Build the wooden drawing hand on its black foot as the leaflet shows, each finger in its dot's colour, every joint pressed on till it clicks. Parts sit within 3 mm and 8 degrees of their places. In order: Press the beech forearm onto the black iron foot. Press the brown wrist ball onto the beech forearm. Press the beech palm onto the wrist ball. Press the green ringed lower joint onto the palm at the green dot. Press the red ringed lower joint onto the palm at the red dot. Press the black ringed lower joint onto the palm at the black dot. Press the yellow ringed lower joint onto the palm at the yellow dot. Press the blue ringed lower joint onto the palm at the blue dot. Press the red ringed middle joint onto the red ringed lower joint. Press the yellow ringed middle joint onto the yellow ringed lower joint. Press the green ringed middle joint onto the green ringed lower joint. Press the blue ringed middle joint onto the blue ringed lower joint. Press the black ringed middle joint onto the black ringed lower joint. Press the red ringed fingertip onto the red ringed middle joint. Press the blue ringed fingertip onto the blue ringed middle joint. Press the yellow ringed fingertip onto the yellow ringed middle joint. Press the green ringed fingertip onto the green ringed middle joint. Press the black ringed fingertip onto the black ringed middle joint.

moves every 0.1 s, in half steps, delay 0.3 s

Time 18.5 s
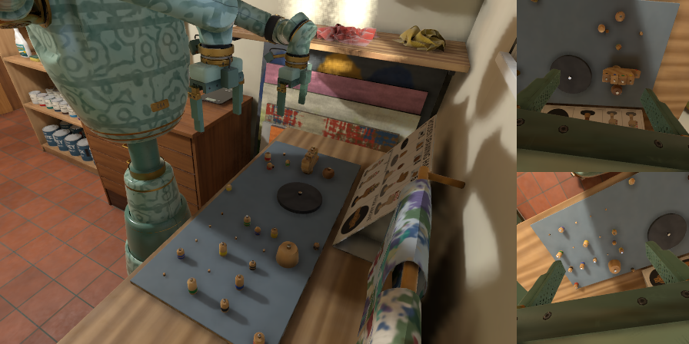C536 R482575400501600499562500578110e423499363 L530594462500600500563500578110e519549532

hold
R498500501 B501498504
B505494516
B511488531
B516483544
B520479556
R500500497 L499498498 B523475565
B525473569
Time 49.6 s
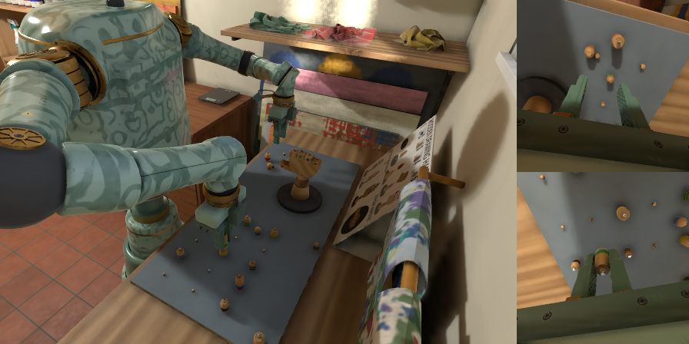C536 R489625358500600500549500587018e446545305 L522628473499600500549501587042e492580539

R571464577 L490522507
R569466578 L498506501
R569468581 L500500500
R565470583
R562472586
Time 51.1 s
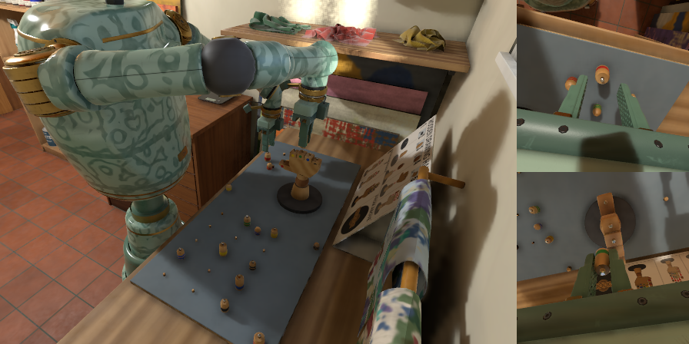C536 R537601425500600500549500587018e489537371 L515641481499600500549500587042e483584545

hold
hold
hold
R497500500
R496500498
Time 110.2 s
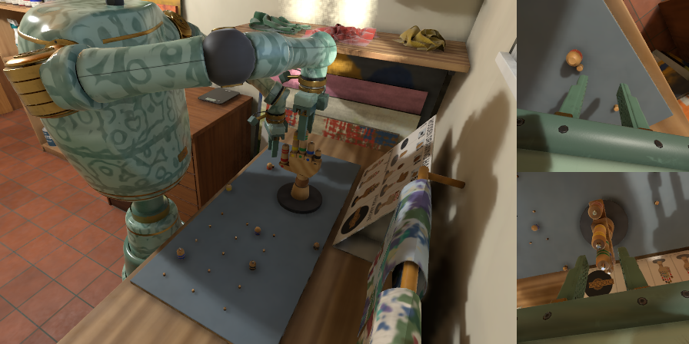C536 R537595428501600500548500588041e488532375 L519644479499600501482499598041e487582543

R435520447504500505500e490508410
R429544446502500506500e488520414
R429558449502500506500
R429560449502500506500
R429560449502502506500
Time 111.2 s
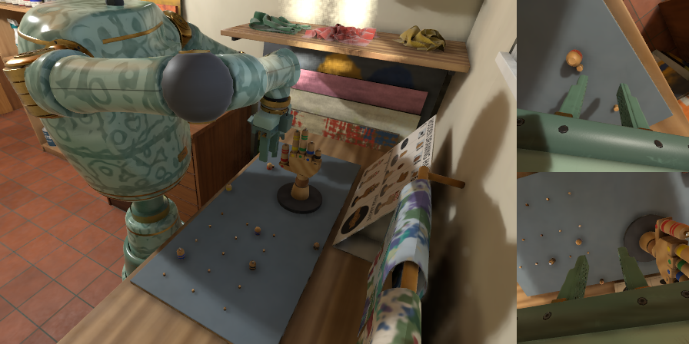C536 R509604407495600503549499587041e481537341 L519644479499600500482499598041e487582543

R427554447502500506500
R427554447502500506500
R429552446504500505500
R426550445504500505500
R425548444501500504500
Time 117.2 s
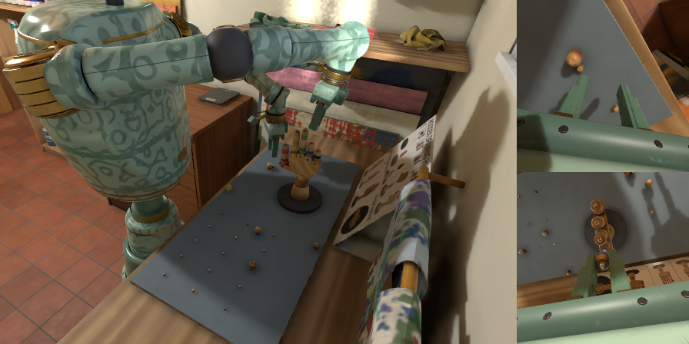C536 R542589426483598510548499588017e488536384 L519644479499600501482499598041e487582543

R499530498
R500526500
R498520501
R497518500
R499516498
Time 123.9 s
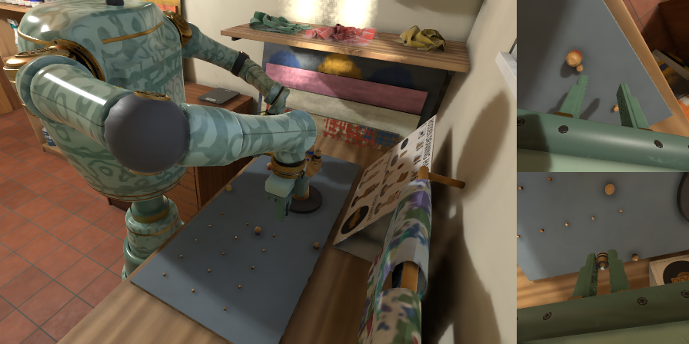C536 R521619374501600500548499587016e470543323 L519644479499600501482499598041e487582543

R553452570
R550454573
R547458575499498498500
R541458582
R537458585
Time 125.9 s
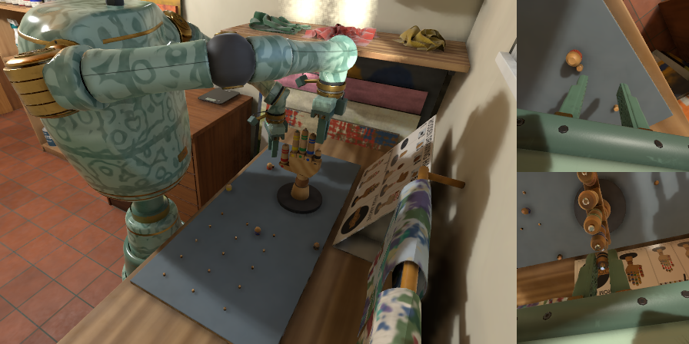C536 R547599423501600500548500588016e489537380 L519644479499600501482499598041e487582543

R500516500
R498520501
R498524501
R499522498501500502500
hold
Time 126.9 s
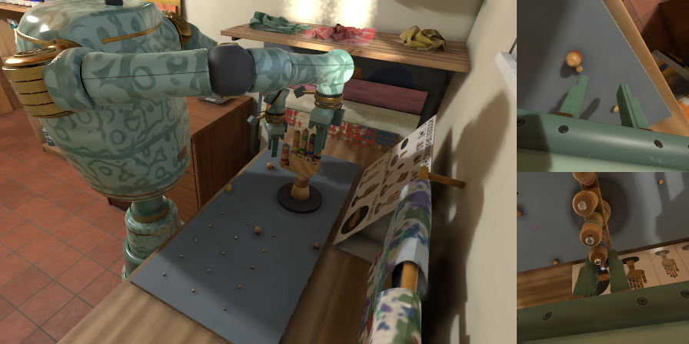C536 R547605423502600501548499588016e490541379 L519644479500600501482499598041e487582543

L536496455500498500500
L497500452
L454508459499500498500
L448526477
L466540491e480530497
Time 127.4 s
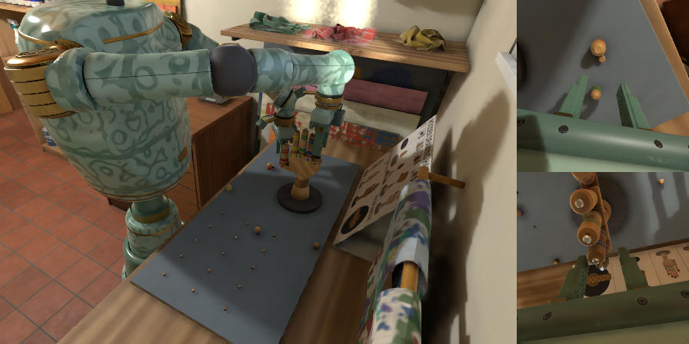C536 R548605423501600500548500588042e490542379 L525644470499600501481499598041e493584534

L483540498
R499498498 L496530501500500500460
R499484498 L500516500
R499464498
R500444493
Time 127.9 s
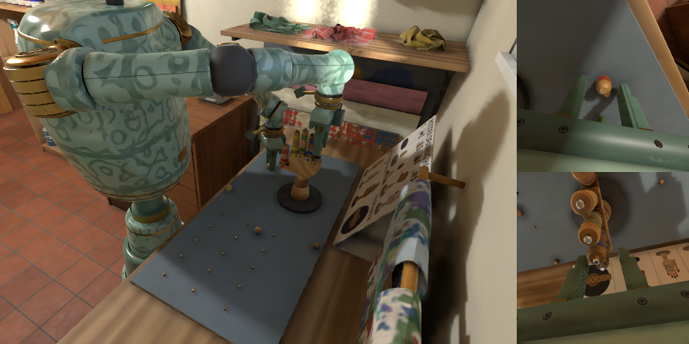C536 R547605423501600500548500588042e490541379 L517653467499600500481500598029e489590533

R498434481
R484450452
R468480424
R450512417
R439536426e479508393 L502498499
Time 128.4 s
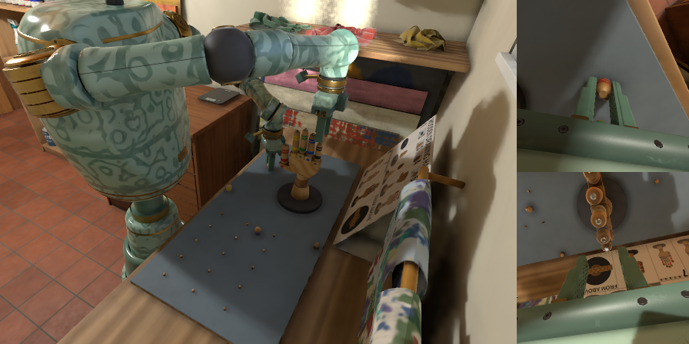C536 R547593420501600500548499588042e489535377 L517653467499600500481500598019e489590533

R433550441e475524401 L502486499
R430558447e475528416 L503468498500502500500
R429564456e476526428 L513450490500510500500
R428570461 L522442479500518500500
R432572466 L540438460500522500500
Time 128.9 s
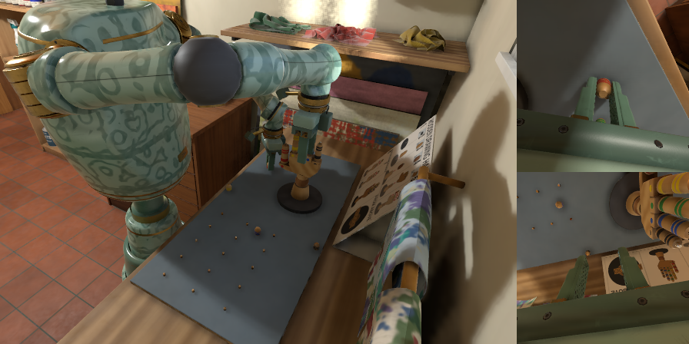C536 R532600400502600500548499588042e484533349 L517651466500600500481500598019e489590533

R436578471 L550442447501524502500
R439582476 L548432451500524500500
R448584481 L537420462500524500500
R459586488 L524408475500526500500
R472584493 L514404482500526500500
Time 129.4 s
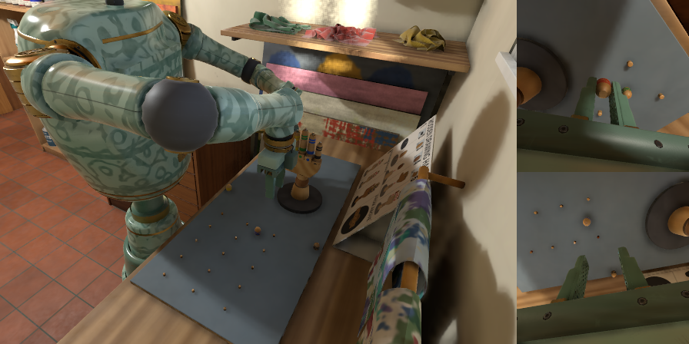C536 R513622390501600500548499588042e476544332 L528634456499600500502500600019e500581523

R485570496 L509402486500526500500e525446484
R493552498 L506402485500526500500
R497526500 L498406477500524500500
L488412464501524502500
L476438448501524502500
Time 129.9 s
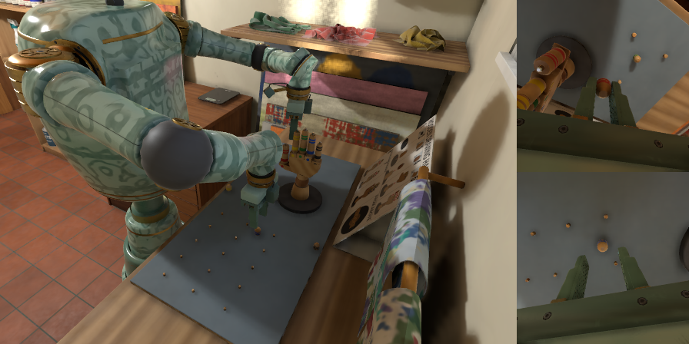C536 R506643388501600500548500588042e475556331 L532608451500600500527500596019e508566518

R500498500 L467468437500522500500e513482445
L469488443500518500500
L476500458500512500500
L486504478498506501500
hold
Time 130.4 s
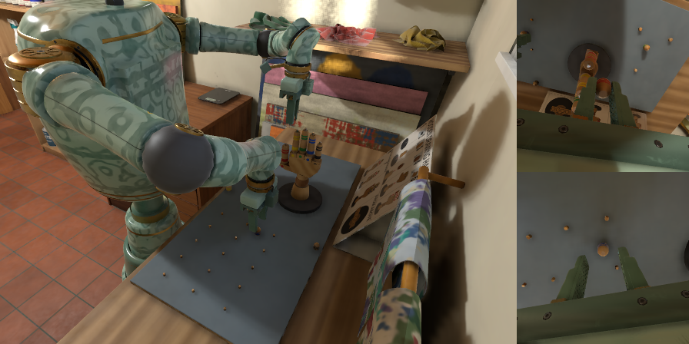C536 R506643388501600500548500588042e475557331 L526593437500600501546499589019e513556506

hold
L500498500
R499502498 L500502500
R499520498 L500522500
R499538498 L503542500
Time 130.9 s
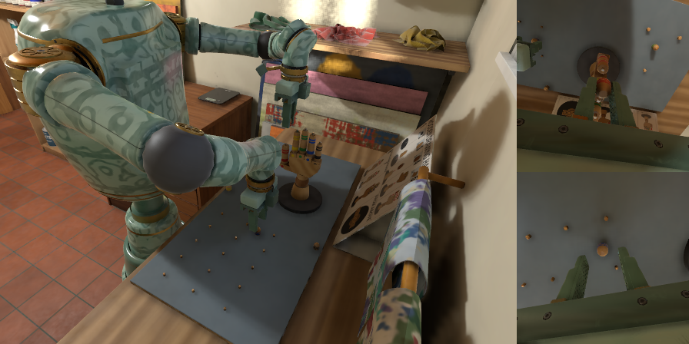C536 R506643388501600500548500588042e475557331 L525594434499600500549500587019e513556503

R502538499 L503550500
R500532500 L500550500e492546499
R498518501 L497538500e492542499
L498524501e494526502
L500516500
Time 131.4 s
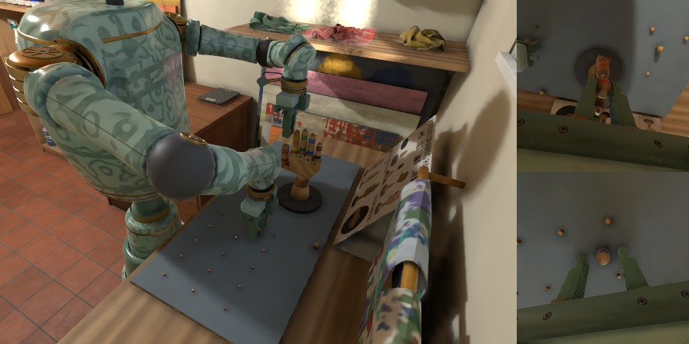C536 R507651388501600500548500588042e476562332 L525604434499600500548500587019e512565503

L500518500
L498520501
L498524501
hold
hold
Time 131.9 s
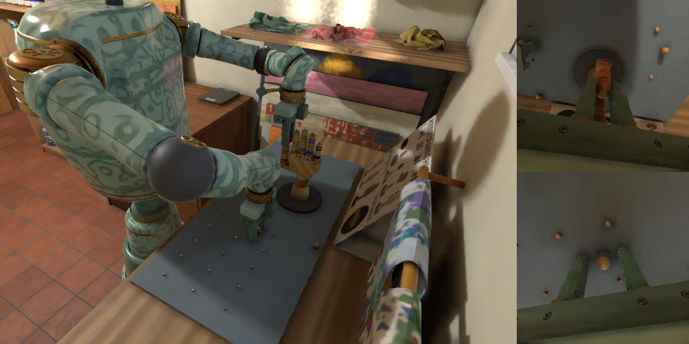C536 R506652388501600500548500588042e476562333 L525609434499600500549500587019e511569503

hold
L501516502
hold
R504500499
hold
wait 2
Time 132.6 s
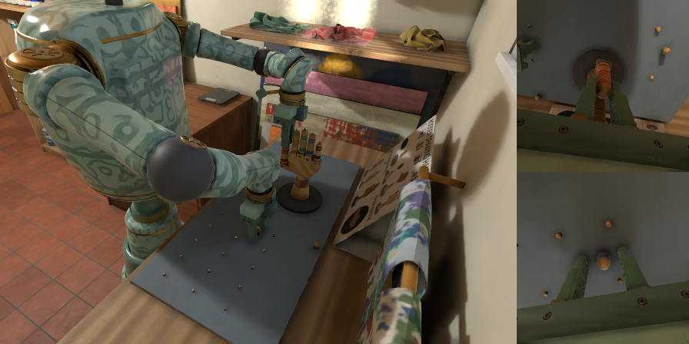C536 R506652388501600500548500588042e476562332 L525610434499600500549500587019e511570503

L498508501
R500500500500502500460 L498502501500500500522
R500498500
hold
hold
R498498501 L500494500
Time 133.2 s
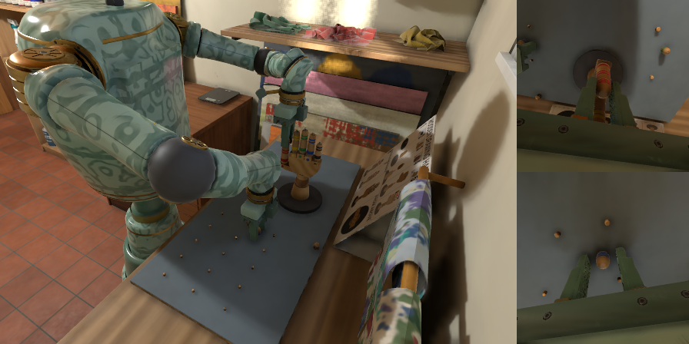C536 R507652388501600500549500587020e476562333 L525610434500600500549500587034e511569504

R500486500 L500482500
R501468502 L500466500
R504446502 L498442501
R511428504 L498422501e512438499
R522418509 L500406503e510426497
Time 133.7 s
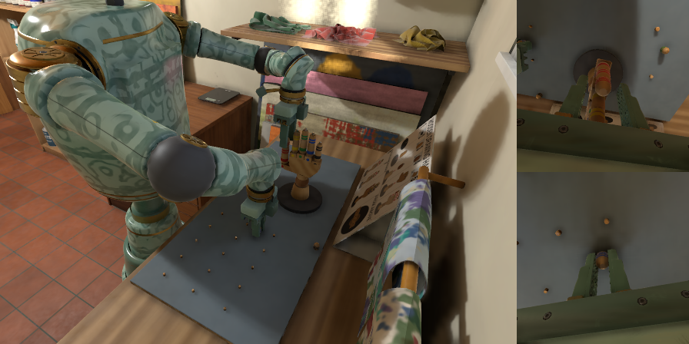C536 R507650388501600500549499587016e476562332 L525608434499600500549500587041e511568504

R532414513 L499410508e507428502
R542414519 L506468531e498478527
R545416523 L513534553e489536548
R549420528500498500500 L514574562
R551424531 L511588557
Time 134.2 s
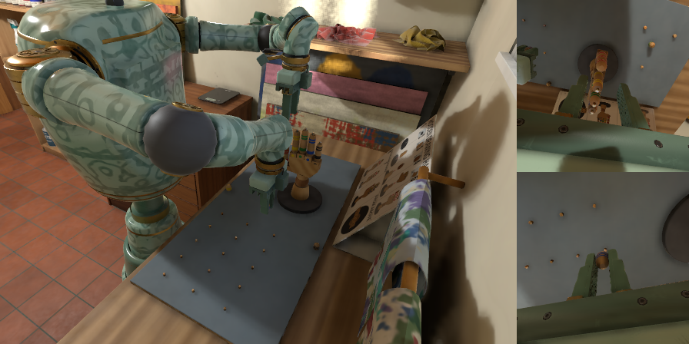C536 R513629390501600500549499587016e477550332 L525587436500600500549500587041e514552504

R555426533 L510592553
R553430537 L510588550e467574540
R552432543 L511590552e463574538
R552434549 L511590554e459568536
R551438557 L512588556
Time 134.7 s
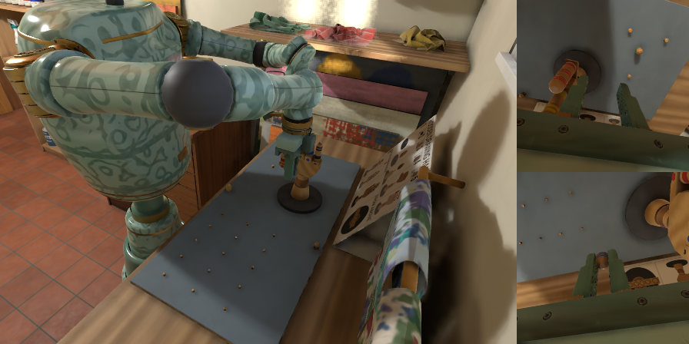C536 R527608398501600500548500588016e482538342 L529608451499600500549501587041e508566517

R547442562 L512586556
R538450567 L511582554
R526462568 L511572552
R513476558 L508558537
R505486544 L504544522
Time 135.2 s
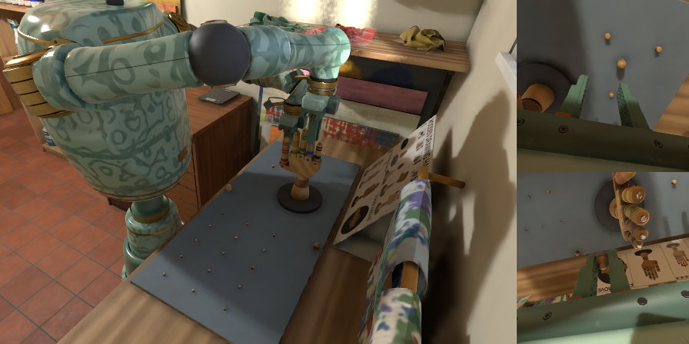C536 R541590416500600500548500588016e487530367 L532634467499600500549501587041e495586529

R500494523 L500524507
hold
hold
L500498500
hold
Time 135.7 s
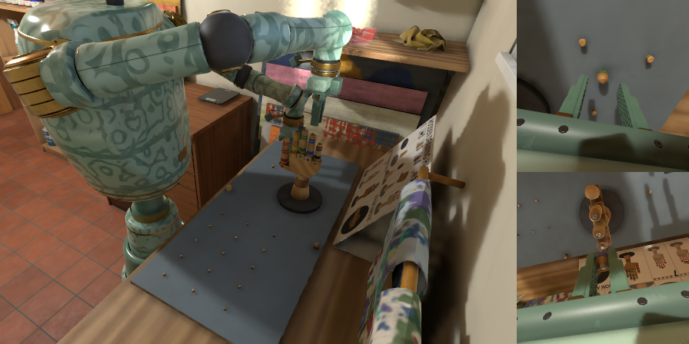C536 R542586425501600500548500588016e488529377 L534645473499600500549501587041e490590531

hold
R497498500
hold
hold
R498500501
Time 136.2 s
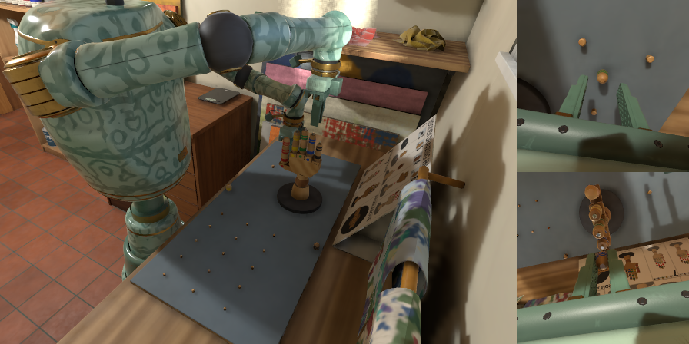C536 R542586425501600500548499588016e488529377 L534644473499600500549501587041e490590531

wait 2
R498516501
R497530502
R497530500
R499522498
R499518498
R500516500
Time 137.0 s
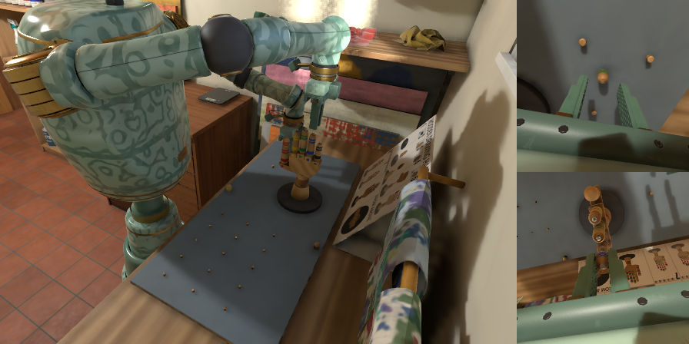C536 R542590426501600500548500588016e488531377 L534644473499600500549501587041e490590531

R498518501
R498522501
R499520498
hold
hold
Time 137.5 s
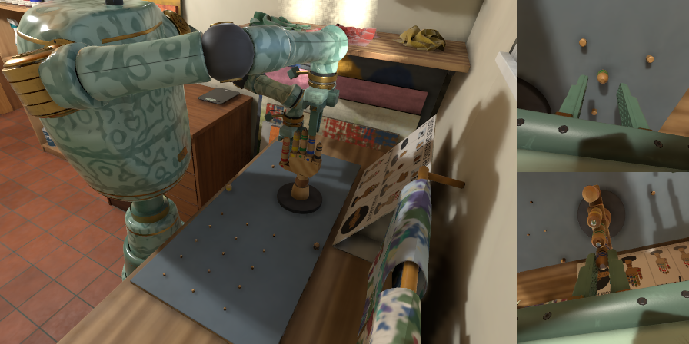C536 R542594426501600500548499588016e489533376 L533644473499600500549500587041e490590531

hold
R500508500
R500504500500500503526
hold
hold
R497498500
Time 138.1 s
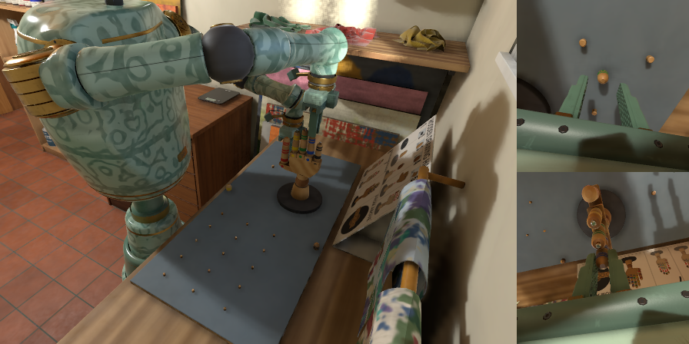C536 R542594426501600500548499588016e489534376 L534644473499600500549501587041e490590531

R497494500
R500482500
R496468501
R475460504
R450460507
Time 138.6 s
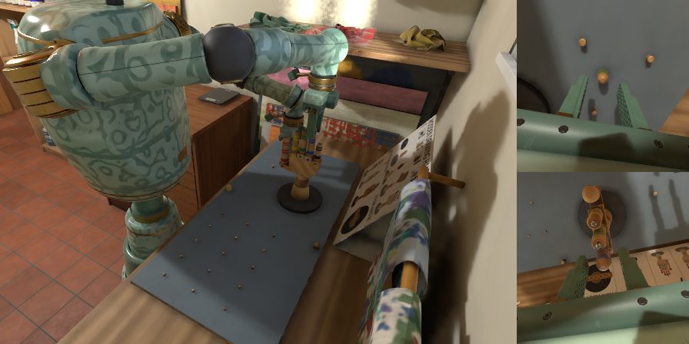C536 R542594426500600500548500588042e489534377 L534644473499600500549501587041e491590531

R424484512
R406512515
R405532517e498510457
R408546517e503524470
R414556515
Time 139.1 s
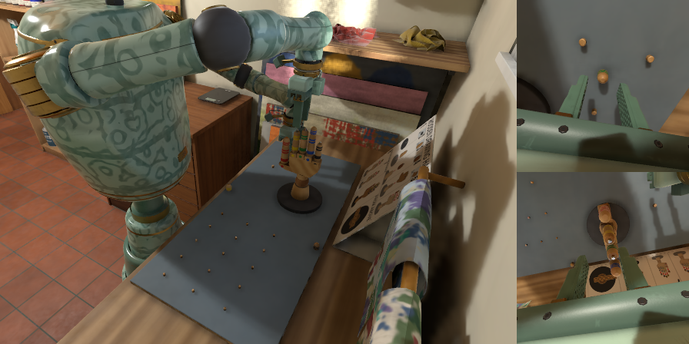C536 R530588428501600500548500588042e487527371 L534644473499600500549501587041e490590531

R415564514
R422568513
R425574514
R430578513
R436580511
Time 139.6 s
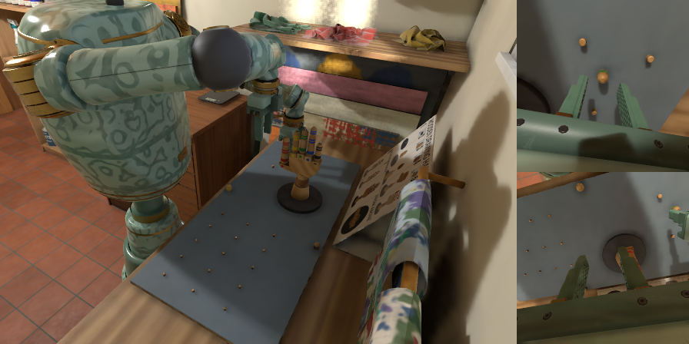C536 R506602431501600500548500588042e487532363 L534644473499600500549501587041e491590531

R442584509
R446588508
R458586507e501564514
R466582505e498564514
R480566503
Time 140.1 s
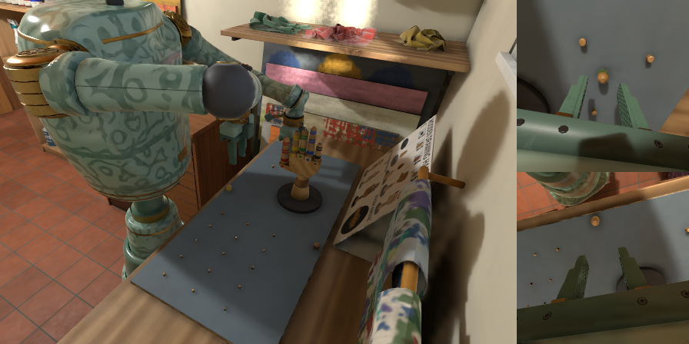C536 R489625434501600500548500588042e489545365 L534644473499600500549501587041e491590531

R488548501
R496526501
hold
hold
hold
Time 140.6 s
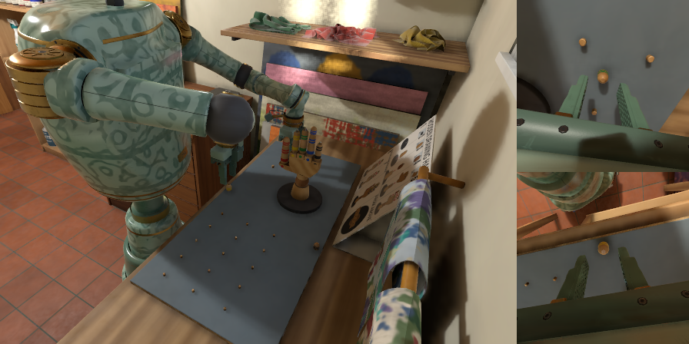C536 R483643435500600500548500588042e489560369 L534644473499600500549501587041e491590531

hold
R502518499
R502538499
R500540500
R500532500
R500518500
